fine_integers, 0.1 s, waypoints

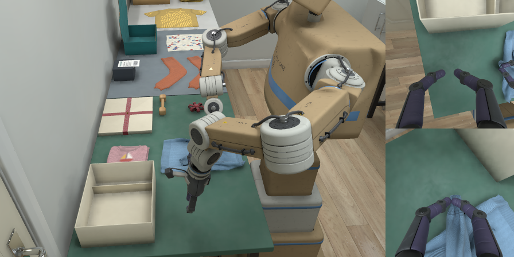R 372 134 858, 25 44 -86, 85 -53 -2, 0, tips 0 -5 147, 0 11 147. L 400 333 928, 18 -14 -97, -2 -99 13, 16, tips 0 16 146, 0 -17 146. Base. Camera 392 987 1694, -1 -80 -60, -100 2 -1
37184,13392,85780,-24401,-13495,-6563,0,0,-480,14702,0,1114,14684,40029,33309,92845,29931,-167,2703,1629,0,1637,14582,0,-1652,14610,0,0,0

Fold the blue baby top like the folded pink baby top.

36785,15131,84333,-23747,-14111,-6715,0,0,613,14205,0,-89,14184,40034,33354,92845,29930,-166,2701,1713,0,1707,14583,0,-1663,14606,5,28,-1
